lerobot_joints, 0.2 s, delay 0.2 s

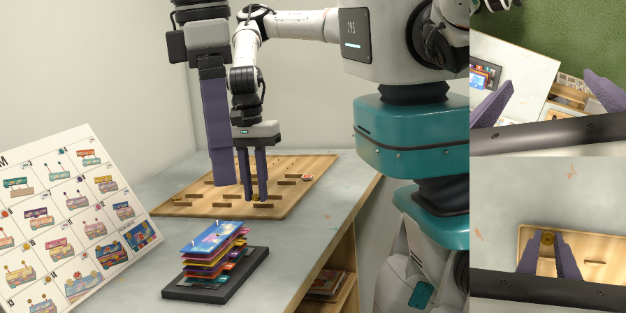R joints 101 47 -119 127 -97 69 18, 340 -186 57, 0 0 -100, 88 -48 0, 24. L joints -24 124 29 97 121 -87 22, 426 397 291, 0 0 -100, 0 100 0, 128. Torso joints 349. Base. Camera 447 1102 462, -5 -97 -23, -99 8 -11
{"right_j1.pos": 100.5, "right_j2.pos": 47.3, "right_j3.pos": -118.5, "right_j4.pos": 127.5, "right_j5.pos": -96.9, "right_j6.pos": 69.4, "right_j7.pos": 18.1, "right_grip.pos": 19, "left_j1.pos": -24.3, "left_j2.pos": 124.3, "left_j3.pos": 29.4, "left_j4.pos": 96.5, "left_j5.pos": 120.8, "left_j6.pos": -87.3, "left_j7.pos": 21.7, "left_grip.pos": 100, "t1.pos": 348.7, "forward.pos": 0.0, "left.pos": 0.0, "turn_left.pos": 0.0}

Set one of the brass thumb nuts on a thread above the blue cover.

{"right_j1.pos": 101.6, "right_j2.pos": 29.7, "right_j3.pos": -111.1, "right_j4.pos": 114.7, "right_j5.pos": -86.7, "right_j6.pos": 72.0, "right_j7.pos": 21.2, "right_grip.pos": 15, "left_j1.pos": -24.2, "left_j2.pos": 124.3, "left_j3.pos": 29.4, "left_j4.pos": 96.5, "left_j5.pos": 120.8, "left_j6.pos": -87.3, "left_j7.pos": 21.7, "left_grip.pos": 100, "t1.pos": 348.7, "forward.pos": -0.2, "left.pos": 0.0, "turn_left.pos": 0.0}
